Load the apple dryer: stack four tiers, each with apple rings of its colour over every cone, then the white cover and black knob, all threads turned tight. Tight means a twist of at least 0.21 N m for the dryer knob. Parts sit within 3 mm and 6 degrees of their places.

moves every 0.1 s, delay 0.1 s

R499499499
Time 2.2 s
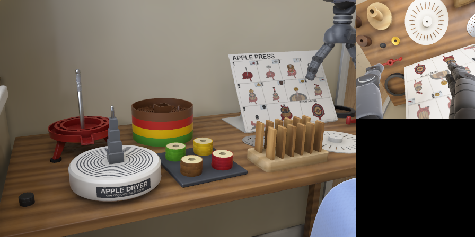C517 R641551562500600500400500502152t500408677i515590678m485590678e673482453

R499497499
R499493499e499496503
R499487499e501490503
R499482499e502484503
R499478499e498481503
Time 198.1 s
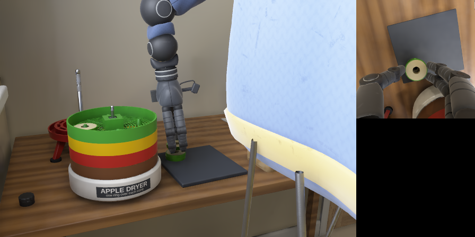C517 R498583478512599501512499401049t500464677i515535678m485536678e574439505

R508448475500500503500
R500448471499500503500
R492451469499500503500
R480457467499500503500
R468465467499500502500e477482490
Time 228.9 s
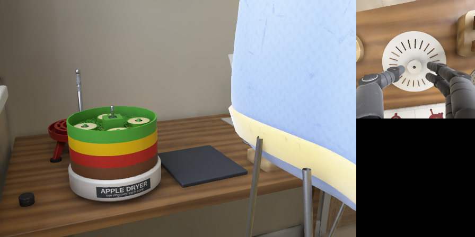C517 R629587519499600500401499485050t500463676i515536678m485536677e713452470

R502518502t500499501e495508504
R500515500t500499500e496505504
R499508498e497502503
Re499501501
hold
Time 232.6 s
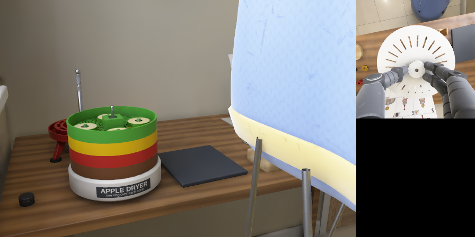C517 R585538501500600501401500487034t500471676i515529678m485528678e691427486

R449490476499501501500e453483520
R449492476e452489519
R449494476e450489518
R448496476e448492517
R448496476e447494515
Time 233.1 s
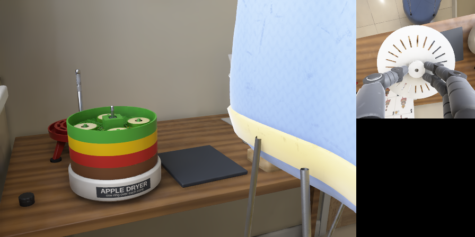C517 R558534489500600500401500488034t500471676i515529678m485528678e663414497

R448497476500501500500e446496514
R448498476e445496511
R448499476e445498509
R449500476500500501500e446499506
R450501476e446500504
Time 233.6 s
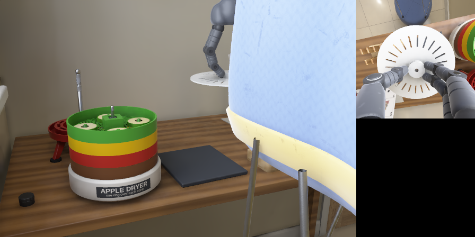C517 R531534477500600500401500489034t500471676i515529678m485528678e631410504

R449502476e445502502
R449502475e445504500
R448503475500501501500e446505498
R449503476e447506496
R449504476e447507494
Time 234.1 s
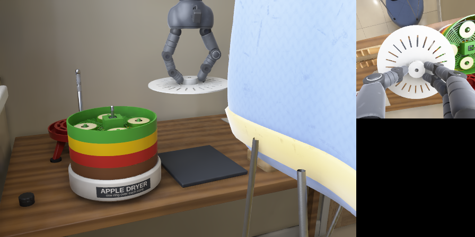C517 R504536465500600500400500490034t500471676i515529678m485528678e600410504

R449504476e448508492
R449505476e450508490
R450505477500501501500e450508487
R452505477e453509486
R455504479e457510486
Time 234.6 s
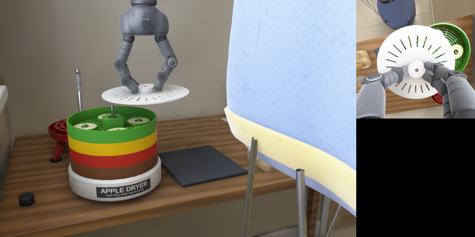C517 R477539453500600499400500491034t500471676i515529678m485528678e570413499

R463503482e465508487
R471502486
R481501490
R489500494
R495500497
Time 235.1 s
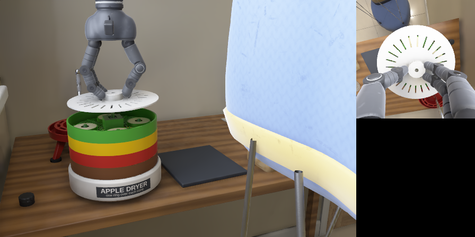C517 R461541446499600499400499491034t500471676i515529678m485528678e553416492

hold
hold
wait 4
R501499498
hold
hold
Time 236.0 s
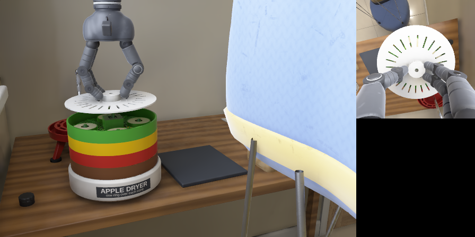C517 R461542446499600499400499491034t500471676i515529678m485528678e552416492

hold
R499503499500501500500
R498508500500502500500
R498511500
R499511500
R500511499500500500500
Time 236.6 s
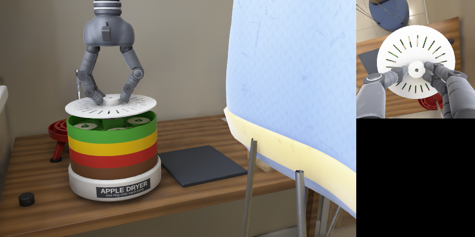C517 R461545446499600499400499493034t500471676i515529678m485528678e551419493

R500511498
R499511498e496508500
R499510499e497506500
R499506499
hold
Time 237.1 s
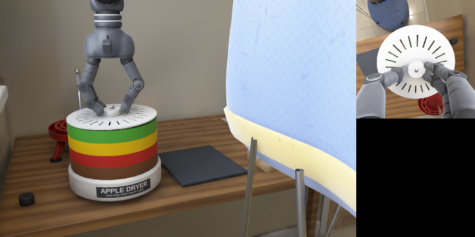C517 R461551446499600499400499493034t500471676i515529678m485528678e550423493

hold
Rt500508498i500492498m500495499
Rt500503499i500497499m500498499
Rt500499500i500501500m500501500
Rt500498500i500502500m500502500
Rt500497500i500503500m500504500
Rt500496500i500504500m500505500
Rt500494500i500506500m500506500
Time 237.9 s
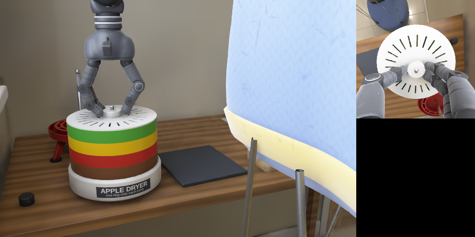C517 R460552446499600499400499493040t500468676i515531678m485530678e550423493

Rt500494500i500506500
Rt500494500i500505500
Ri500504500
hold
Rt500502500i500499500m500499500
R500498498t500507499i500494499m500496499
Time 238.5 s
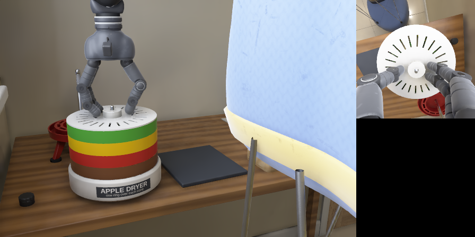C517 R461552446499600499400499493053t500461676i515537678m485535678e550423493

R500491498t500512498i500491499m500493499
R499484497500498500500t500511498i500491499m500492499
R498484491500486499500t500496501i500503501m500504501
R497489483499473499500m500506501e491486491
R496493477498465499500e486486488
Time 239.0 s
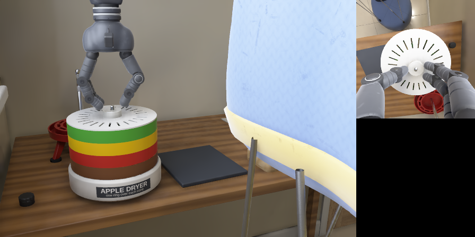C517 R460547444500600499402499479040t500468675i515531677m485531677e550420492

R495494476498462499500e485486487
R495496476499460498500
R495497477499460498500
R494497478499460498500e480486482
R494499479498460498500e479486480
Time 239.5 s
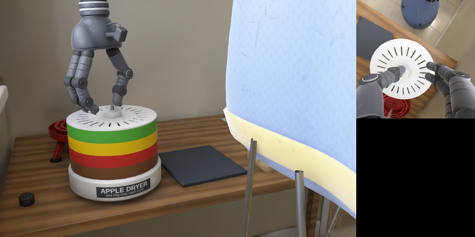C517 R458545433503600498439500421050t500463676i515535678m485535678e541412484

R494500479499460498500e477487478
R493501479499460498500e477488477
R493502480500460498500e476488475
R493503481500460498500e475489473
R492504481500460498500e476488472
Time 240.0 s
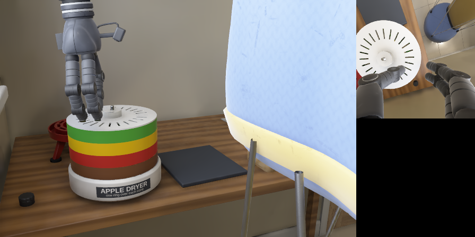C517 R455546423508600501508500400050t500463676i515535678m485535678e529404472

R492505482501461498500e476488471
R493507483501461498500e478490472
R493507483501460499500e481501480
R493509483501460499500e484510488
R493510484501460499500e486520496
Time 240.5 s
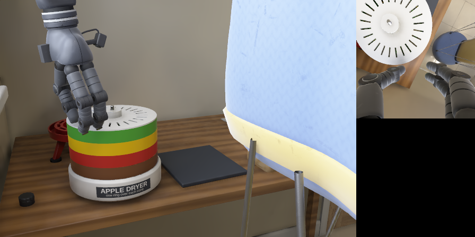C517 R450550414508599508572500431050t500463676i515535678m485535678e517399458

R493511485502460499500e487516494
R493511484502460500500e489519497
R493511484503460500500e491522501
R494513485503460501500e493524504
R494514486503460501500e494522504
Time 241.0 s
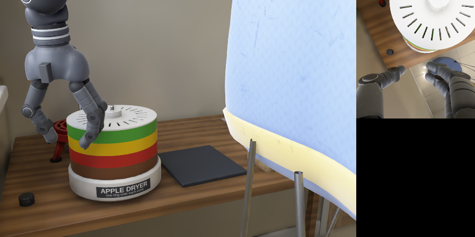C517 R446556406500599516600501497050t500463676i515535678m485535678e510408455

R493514487503460501500e499535515
R493516488503460502500e502541519
R494518490503460502500e504542519
R493519491504460503500e504530514
R493521493504460504500
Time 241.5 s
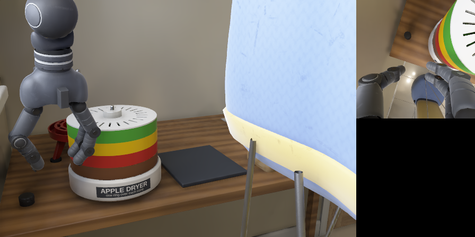C517 R442565400485598515576501565050t500463676i515535678m485535678e509425461

R492523495505460505500
R492525497505461505500
R490527500505463505500e513529520
R489528504505466505500e517538525
R488526510505472504500e519541525
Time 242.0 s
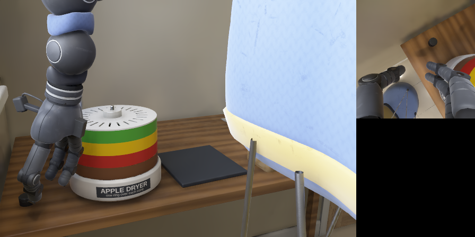C517 R436578399469595509517496599050t500463676i515535678m485535678e512434466

R485520514504479502500e516533519
R483515518502488499500
R481510520501494497500
R480505521500498496500
R480504521499500495500
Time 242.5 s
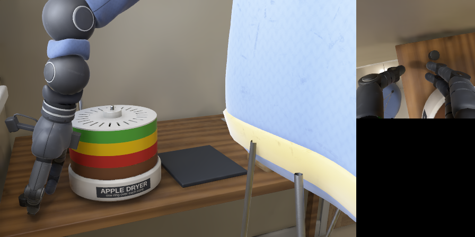C517 R428588408468595504489492599050t500463676i515535678m485535678e516447473

R479502522498501494500
R479500523497501494500
R481499520497501495500
R485498516497501496500
R492498508
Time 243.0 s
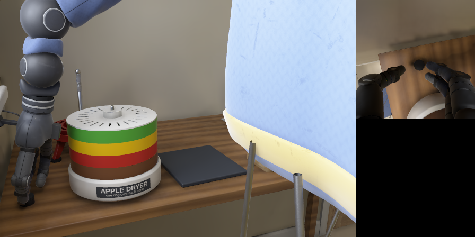C517 R417589419478597500490498599050t500463676i515535678m485535678e514448471

hold
R501499499500500500500
hold
hold
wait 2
R500506498i500499500
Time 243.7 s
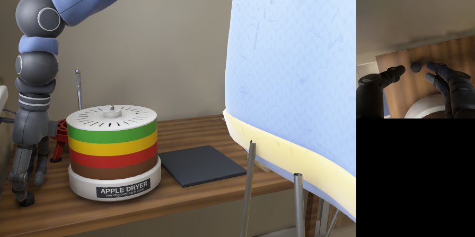C517 R416589421479598499490499600050t500463676i515535678m485535678e514448470

R500512498500500501500t500504500i500497500m500498500
R499515498t500503500m500497500
R498512499m500498500
R498506498t500507499i500494499m500494499
R500501498t500501500i500499500m500499500
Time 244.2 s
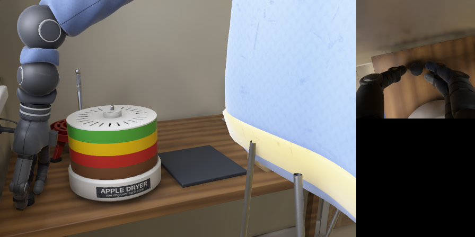C517 R415594420478598499490499600045t500466676i515533678m485533678e513453470

Rt500505499i500496499m500496500
Rt500498501i500501501m500500501
Rt500503501i500497501m500498501
Rt500503501i500496501m500496501
Rt500505500i500495500
Rt500506499i500494499m500495500
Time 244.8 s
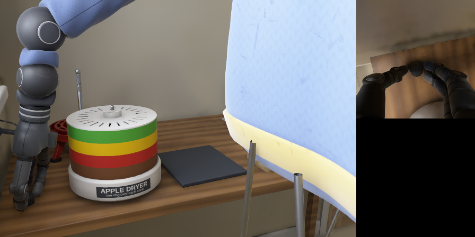C517 R415595420478598499490499599036t500471677i515528679m485530678e513453469

Rt500505500i500494500m500495500
Rt500505500i500494500m500494500
Rt500504500i500495500
Rt500499500i500500499m500494500
Rm500494500
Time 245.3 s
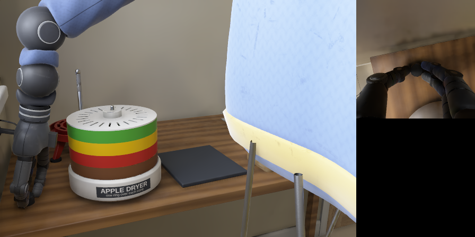C517 R415595420478598499490499599025t500477677i515523679m485526678e513453469

hold
Rm500494500
Rm500494500
Rt500504499i500498500m500497499
Rt500510497i500494499m500494498
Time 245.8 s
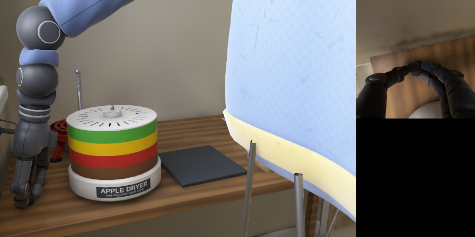C517 R415594420478598499490498599025t500475677i515523678m485521679e513453469

Rt500515495i500490497m500490496
Rt500515495i500490497m500488496
R501500498t500514495i500489497m500487496
R504494494500500501500
R508489489501500503500
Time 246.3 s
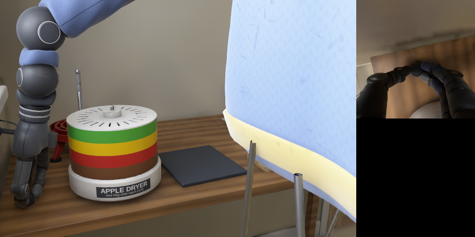C517 R415594420478598499490499599021t500478676i515521678m485521678e513453469

R515489481502500505500t500511496i500491497m500489497
R521492475502500507500t500509497i500493497m500491497
R524494475502500509500
R523493478501500510500
R521488481501500509500i500493498
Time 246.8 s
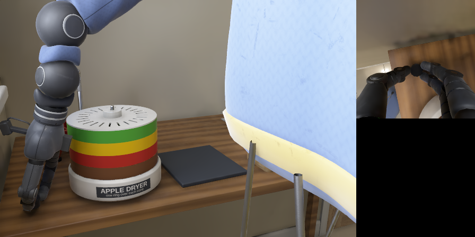C517 R424590409467594502491494599021t500478676i515521678m485521678e516450473

R517481485500500508500
R510474490499499505500
R504471495498499502500t500510497i500492498
R500469499
R498468501499500498500t500509497
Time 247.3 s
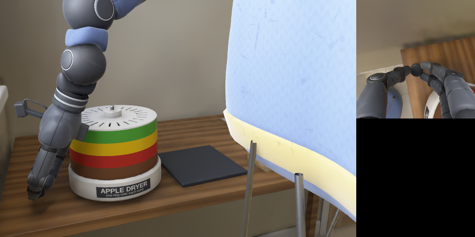C517 R430578404457590501491494599021t500477676i515521678m485521678e522445478

R498468502500500496500
R499467504500500495500t500510496
R502466507500500495500
R505465511500500494500
R509467514500500494500t500512496i500491497m500489496
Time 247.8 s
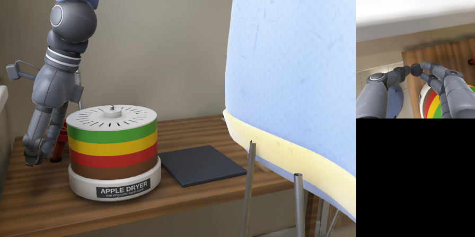C517 R430562407463593501490495599021t500477676i515521678m485521678e525431478

R512471516500500495500t500513495i500490496m500488496
R514476518500500496500t500514495i500489496
R515480520500501497500
R517484521499500497500t500511496i500492497m500490496
R519486523499500497500t500509497i500493498m500491497
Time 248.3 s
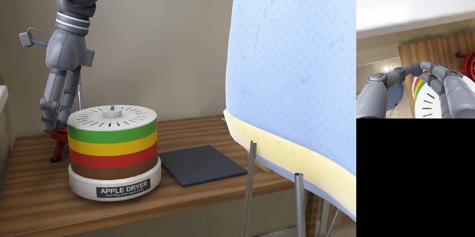C517 R437549417470595500491497599021t500478676i515521678m485521678e533419482

R520488525500500497500
R522490526500500497500
R524492529500500497500e529491515
R524494530499500497500e530493515
R521495527
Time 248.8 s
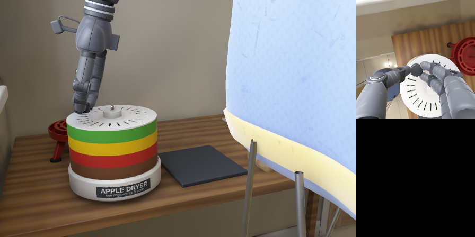C517 R449544432475597500490498599021t500477676i515521678m485521678e548414489

R518497521500500498500
R516497518
R514498516500500498500
R512499515
R510499512
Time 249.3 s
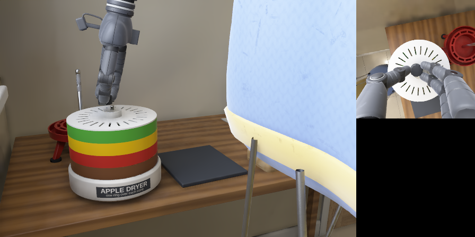C517 R458543443477597499490499599021t500477676i515521678m485521678e560412495

R506499506
R501499501500500499500
R499499499
hold
hold
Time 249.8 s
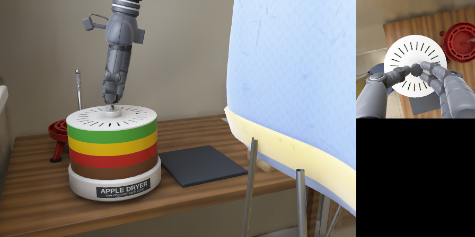C517 R461543446478598498490499599021t500477676i515521678m485521678e564412496

hold
hold
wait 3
R499503498
R499507498
R499509499
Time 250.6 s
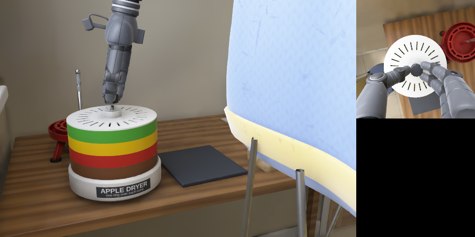C517 R461543446478598498490499599021t500477676i515521678m485521678e564412496

R500507499
R500504499501501501500
Rt500511496i500493498m500491497
R499501499500500500500t500514496i500493498m500490497
Rt500515495i500492497m500489496
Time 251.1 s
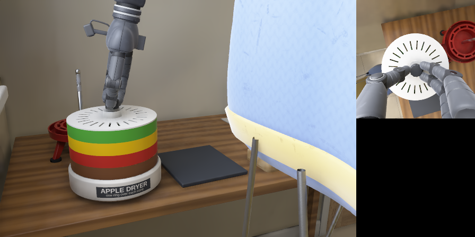C517 R461546446477597499491499600021t500476677i515519677m485520678e563414497

hold
Rt500511496i500494498m500492497
Rt500504499i500498500m500497499
Rt500499500i500501500m500501500
Rt500498500i500502500m500502500
Rt500497500i500504500m500504500
Rt500496500i500505500m500505500
Rt500494500i500507501m500508500
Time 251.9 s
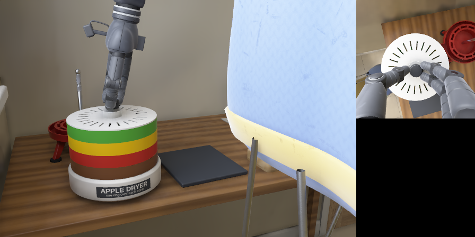C517 R461546446478597499490499600026t500474677i515522677m485522678e563414497

Rt500496500i500506501m500506500
hold
Rm500501500
hold
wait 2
R499499498500499498500
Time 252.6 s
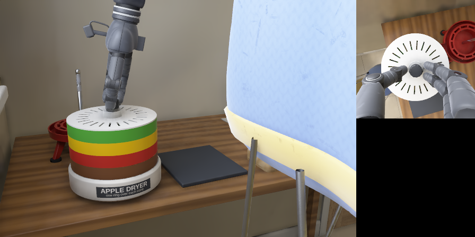C517 R461546446478597499490499600038t500469677i515529678m485530678e563414497

R499499498500498497500
R499499498501496496500
R499499498501495495500
R499498498501495494500
R499498498501495494500
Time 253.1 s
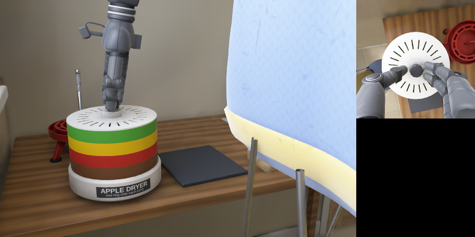C517 R460546446484599498484499599038t500469677i515529678m485530678e559413495

R499499498502495494500
R498499498502495494500
R498498498502495494500
R499498498501495494500
R499498498501496495500
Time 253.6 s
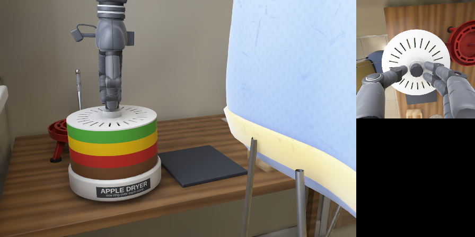C517 R460546445495600500475499597038t500469677i515529678m485530678e551409490

R499499498501497496500
R499499498501498498500
hold
hold
R500499499
Rt500505499i500497500m500496500
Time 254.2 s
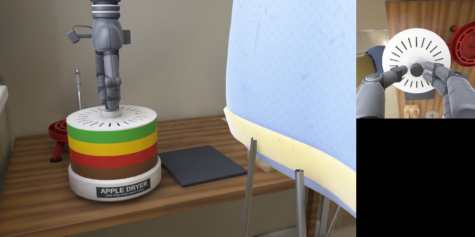C517 R460546445499600501471499596038t500469677i515529678m485530678e547408487

Rt500506499i500496500m500495500
Rt500506500
Rt500504500i500496500m500495500
Rt500504500i500496500m500495500
Rt500505500
